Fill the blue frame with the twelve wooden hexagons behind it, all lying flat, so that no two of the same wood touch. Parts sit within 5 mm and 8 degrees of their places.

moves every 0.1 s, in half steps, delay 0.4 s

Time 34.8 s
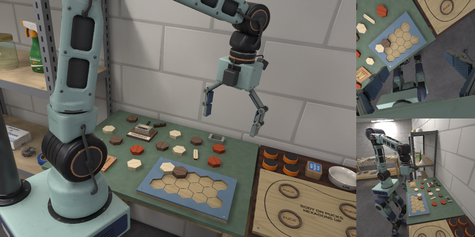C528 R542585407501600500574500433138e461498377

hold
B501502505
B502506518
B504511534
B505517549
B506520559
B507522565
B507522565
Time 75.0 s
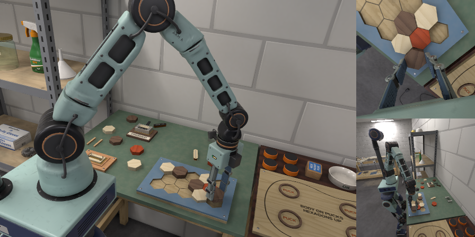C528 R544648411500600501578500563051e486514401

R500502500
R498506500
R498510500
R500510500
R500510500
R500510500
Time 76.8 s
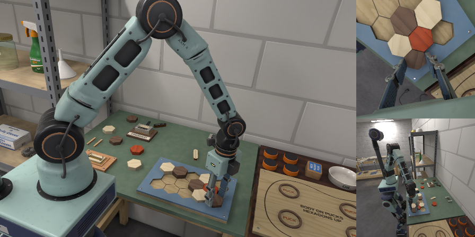C528 R544655411500600500578500563054e490517402

R502468514
R505458538500498500500
R510460566500496500500
R512470582500496500500
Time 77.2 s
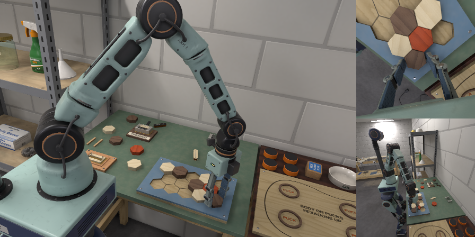C528 R544655411500600500578500563059e490517402

R511480588500496500500
R511490592500494500500e501518546
R511496592
R511502592500496500500
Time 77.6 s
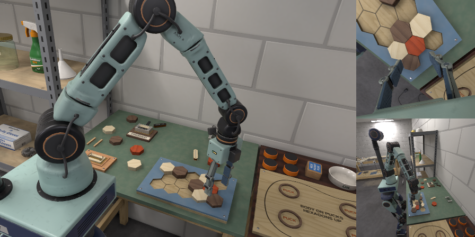C528 R545648417500600500577500564072e486515404

R513504590500496500500
R513510588500496500500
R511516590502496500500
R510522580502496498500
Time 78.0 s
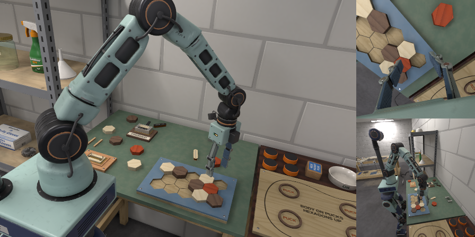C528 R548644439500600500575500567072e486518414

R508524564502496498500
R505522540502496500500
R503520520
R502512508
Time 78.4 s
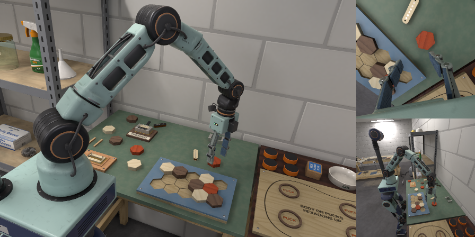C528 R551646459499600500573501569072e489526424

hold
R500500500
hold
hold
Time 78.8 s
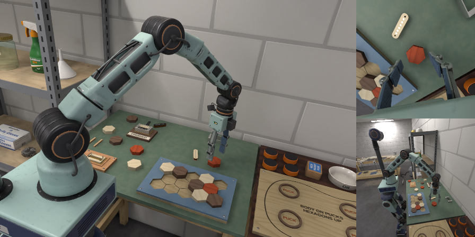C528 R552651469499600500571501571072e492532429

hold
R500514500
R500526500
R500528498
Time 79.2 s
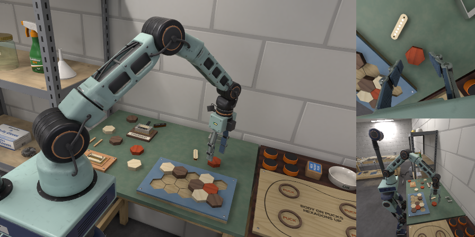C528 R552652469500600500571500571072e492533429

R500522500500500498491
R498514500
R498508500
hold
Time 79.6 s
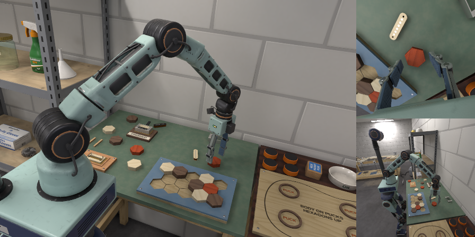C528 R552655469500600500571500571072e493534430

hold
R500500500500500500480
hold
hold
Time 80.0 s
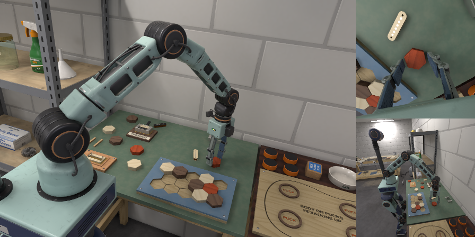C528 R552658469500600500571500571063e493535430

hold
R500498500
R494482494
R486462486
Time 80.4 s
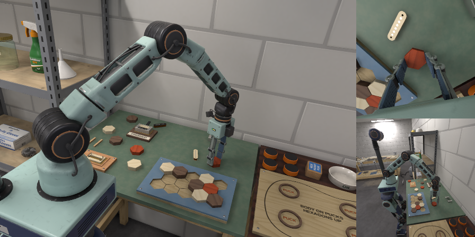C528 R552658469500600500571499571051e493535430

R471452467500502500500
R458454449498504502500
R448464436498506502500
R444474432500508502500
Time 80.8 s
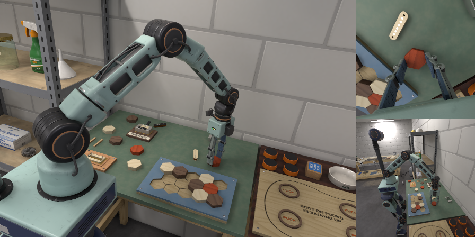C528 R551656468500600500571499571051e493534430

R442486432500506502500
R444494434498506502500e463462473
R452508445498506500500
R461516457498506500500
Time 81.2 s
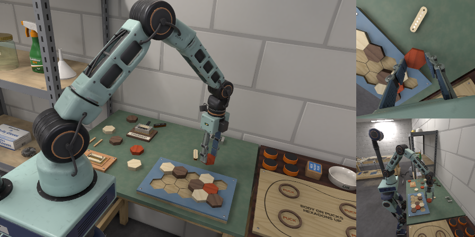C528 R542647457501600500573499568051e485522423

R479520473
R490516488500502502500
R496510496
hold
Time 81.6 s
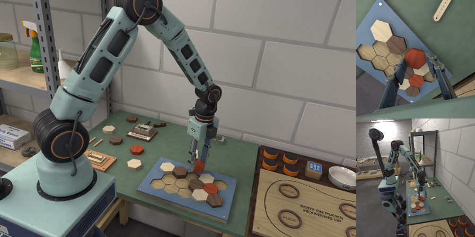C528 R530647444501600500576499565051e477513416

hold
hold
R500504500
R500506500
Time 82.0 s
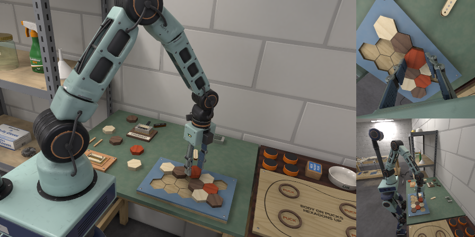C528 R528650441500600500577500563051e477513415

R500508500
R500510500
R500512500
R500512500
R500510500
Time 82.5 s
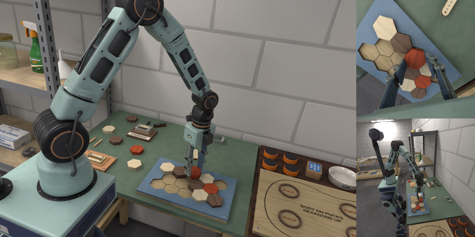C528 R528650441500600500577500563051e478513415

R500510500
R500512500
R500510500
R500506500
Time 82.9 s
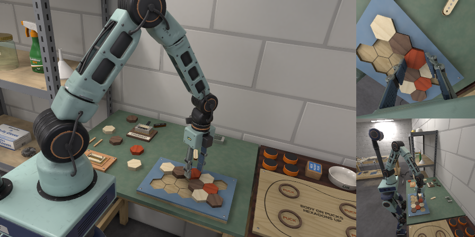C528 R528653441500600500577500563051e479514416

hold
hold
R500502500500500500510
R500502500500500500507
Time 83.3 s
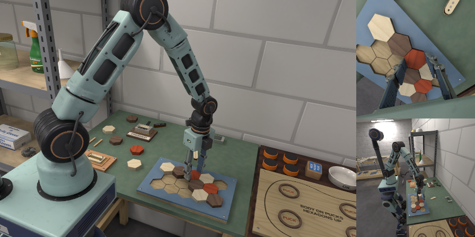C528 R528655441500600500577500563051e480515417

hold
hold
R498488502500500500514
R492470506
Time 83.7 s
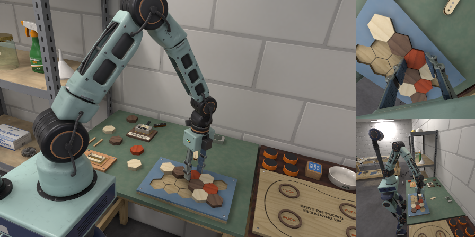C528 R528655441500600500577500563053e480515417

R473458517500502500500
R451456535500506500500
R433464544498506500500
R426476550498506500500
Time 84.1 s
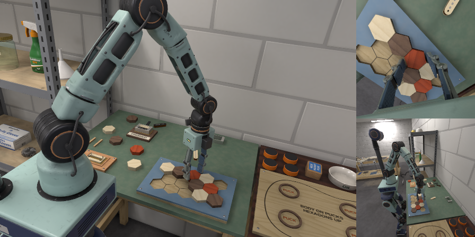C528 R527654441500600500577500563062e480515417

R422490552500506502500
R422498554500508502500
R420504554500508502500
R422506554500506500500
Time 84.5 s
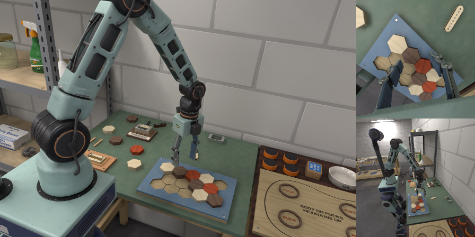C528 R516645449501600500580499560072e470509416

R422508554500506500500
R422512552500506500500
R424516552500506502500
R424518552502506502500
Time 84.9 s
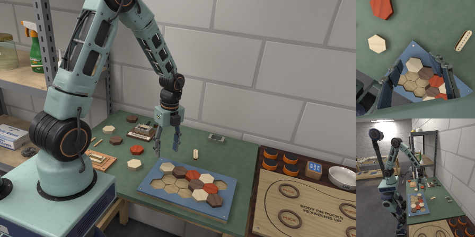C528 R499645461500600500583500556072e461508420

R431518548502506500500e467512533
R441518540500508500500
R457516529
R475512517502504502500
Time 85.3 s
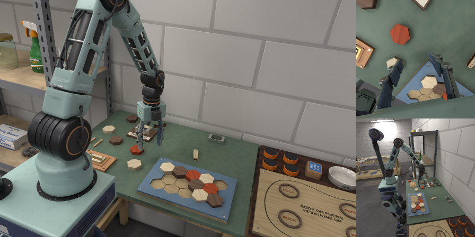C528 R482648473500600499586500552072e454509426

R488508508
R496504502500500500500
hold
hold
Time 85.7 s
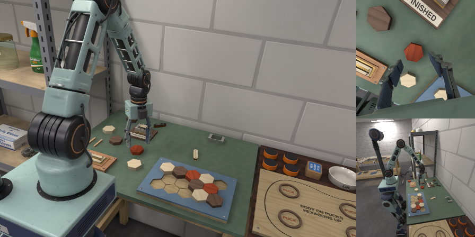C528 R470651481500600499588500548072e448511433

hold
hold
R500512502
R500526506
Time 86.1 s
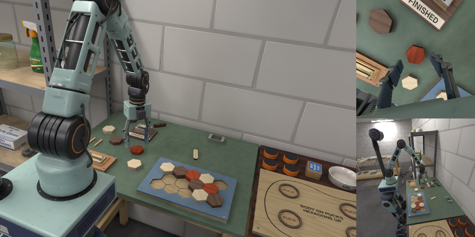C528 R469652482500600500588500547072e448512434

R500526506
R500520502500500500491
R500512500
R500508500
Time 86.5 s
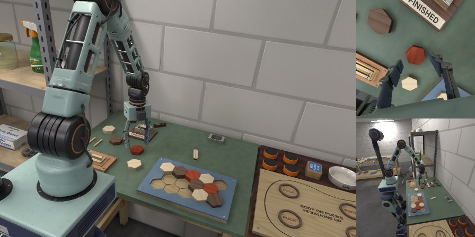C528 R469654482500600500588500547072e448513434

hold
hold
R500500500500500500480
hold
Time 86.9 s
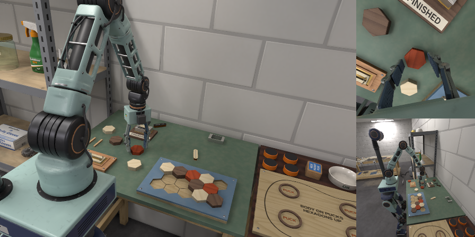C528 R469658483500600500588500547065e449515438

hold
hold
R502496500
R504480494500502500500
